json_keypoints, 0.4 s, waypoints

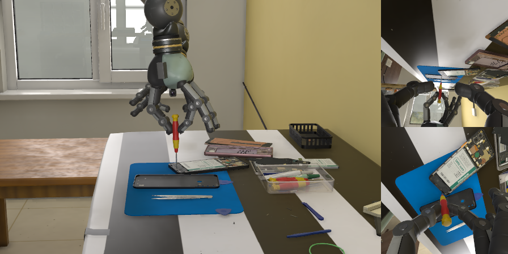R 341 55 800, 10 -9 -99, 95 -30 12, 6, tips 0 -12 144, 23 78 145, 0 11 146, -23 78 145. L 348 270 788, 0 -71 -71, 100 0 0, 29, tips 0 24 129, 23 -102 129, 0 -23 131, -23 -103 129. Base. Camera 321 -1054 1051, 4 97 -22, 100 -4 0
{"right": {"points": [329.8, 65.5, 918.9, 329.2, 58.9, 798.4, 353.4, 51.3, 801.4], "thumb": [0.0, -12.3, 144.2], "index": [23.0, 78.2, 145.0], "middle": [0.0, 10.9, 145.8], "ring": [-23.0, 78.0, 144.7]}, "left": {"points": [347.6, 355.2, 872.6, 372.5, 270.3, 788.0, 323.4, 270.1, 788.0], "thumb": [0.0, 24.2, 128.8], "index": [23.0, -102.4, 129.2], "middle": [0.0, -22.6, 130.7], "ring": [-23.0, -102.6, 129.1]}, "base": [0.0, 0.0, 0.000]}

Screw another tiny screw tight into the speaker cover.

{"right": {"points": [336.7, 72.5, 917.1, 333.9, 65.8, 796.9, 343.9, 48.6, 799.3], "thumb": [0.0, 5.8, 135.8], "index": [23.0, 77.9, 145.1], "middle": [0.0, -18.4, 129.6], "ring": [-23.0, 78.3, 144.6]}, "left": {"points": [347.8, 355.0, 872.9, 372.7, 270.2, 788.1, 323.6, 270.0, 788.0], "thumb": [0.0, 24.1, 128.8], "index": [23.0, -101.6, 130.0], "middle": [0.0, -22.7, 130.7], "ring": [-23.0, -102.6, 129.2]}}
